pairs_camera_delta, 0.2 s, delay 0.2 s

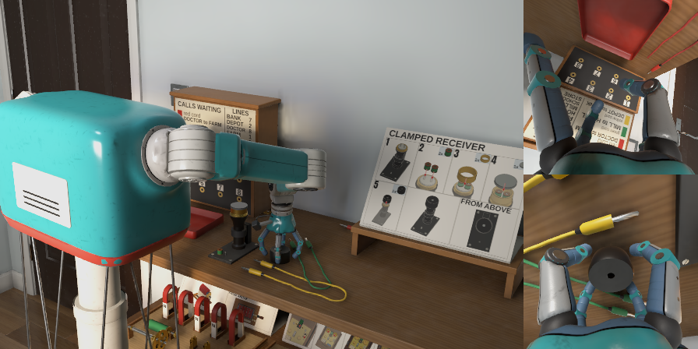R 53 225 1779, -3 95 32, 16 -31 93, 70, tips 0 -42 123, 42 0 123, 0 42 123, -42 0 123. L -299 -24 1932, 42 55 72, -68 71 -15, 36, tips 0 25 123, 95 0 110, 0 -25 123, -95 0 110. Base. Camera 800, 1 -95 -32

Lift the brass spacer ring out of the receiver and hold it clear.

R: position x=-1 y=-52 z=-16 grip=+1 thumb thumb_x=+0 thumb_y=+0 thumb_z=+1 index index_x=+0 index_y=+0 index_z=+0 middle middle_x=+0 middle_y=+0 middle_z=+0 ring ring_x=+0 ring_y=+0 ring_z=+1 | L: grip=+1 thumb thumb_x=+0 thumb_y=+0 thumb_z=+0 index index_x=+2 index_y=+0 index_z=-2 middle middle_x=+0 middle_y=-1 middle_z=-1 ring ring_x=-2 ring_y=+0 ring_z=-2 | base forward=+0 left=+0 turn_left=+0.0
